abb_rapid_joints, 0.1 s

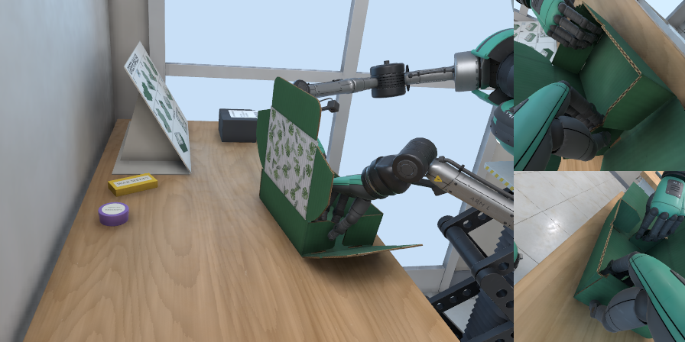R joints 80 22 -77 62 113 -76 -76, 540 -19 28, -3 6 -100, -32 95 7, 18, tips 16 42 122, 21 75 125, 4 76 125, -13 76 121, -27 74 109. L joints 33 52 -24 110 68 -65 -46, 526 216 42, 34 12 -93, -34 94 -1, 0, tips 15 -39 124, 21 -51 126, 3 -50 125, -12 -48 120, -28 -48 109. Torso joints 243. Base. Camera 686 892 454, -2 -91 -41, -100 -2 8
T_ROB_R: MoveAbsJ [80.3,22.1,-77.2,61.6,112.9,-76.0,-76.1], vmax, fine, tool0;
T_ROB_R: g_MoveTo 18.2;
T_ROB_R: Set_thumb [15.7,42.3,121.8];
T_ROB_R: Set_index [21.0,75.0,125.1];
T_ROB_R: Set_middle [4.3,76.1,124.5];
T_ROB_R: Set_ring [-12.6,75.5,121.4];
T_ROB_R: Set_little [-27.5,74.3,109.4];
T_ROB_L: MoveAbsJ [32.7,51.9,-24.5,109.8,68.5,-65.0,-45.8], vmax, fine, tool0;
T_ROB_L: g_MoveTo 0.0;
T_ROB_L: Set_thumb [15.5,-38.5,124.0];
T_ROB_L: Set_index [21.3,-51.0,125.9];
T_ROB_L: Set_middle [3.3,-49.6,124.7];
T_ROB_L: Set_ring [-12.1,-48.2,119.8];
T_ROB_L: Set_little [-28.0,-47.5,108.5];
Set_torso [242.9];
Set_base [0.0,0.0,0.0];

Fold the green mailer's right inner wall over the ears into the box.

T_ROB_R: MoveAbsJ [80.4,21.8,-77.3,61.6,112.8,-75.9,-75.7], vmax, fine, tool0;
T_ROB_R: g_MoveTo 2.1;
T_ROB_R: Set_thumb [18.7,65.3,110.8];
T_ROB_R: Set_index [21.9,70.8,125.9];
T_ROB_R: Set_middle [3.3,70.1,126.5];
T_ROB_R: Set_ring [-13.6,69.5,123.4];
T_ROB_R: Set_little [-28.5,65.3,109.4];
T_ROB_L: MoveAbsJ [32.3,51.9,-24.6,109.4,68.4,-64.6,-46.0], vmax, fine, tool0;
T_ROB_L: Set_thumb [19.5,-66.5,111.0];
T_ROB_L: Set_index [19.3,-34.6,118.7];
T_ROB_L: Set_middle [4.7,-41.0,119.9];
T_ROB_L: Set_ring [-11.6,-44.4,118.3];
T_ROB_L: Set_little [-27.0,-47.6,108.5];
Set_base [-0.1,0.2,0.0];
